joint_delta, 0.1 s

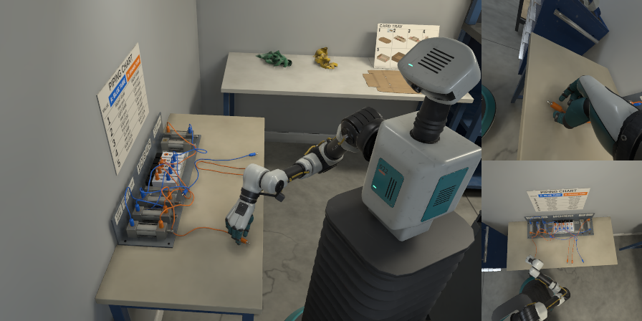R joints -16 36 129 43 -69 -11, 351 -266 881, 0 0 -100, 83 55 0, 13, tips 15 27 124, 15 68 126, 6 43 74, -10 40 66, -22 39 60. Torso joints 399. Base. Camera 716 482 1864, -34 -71 -61, -91 42 2

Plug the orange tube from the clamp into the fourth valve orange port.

R500486489494503485501t500500500i500499500m500500500r500500500l500500501 B500500500
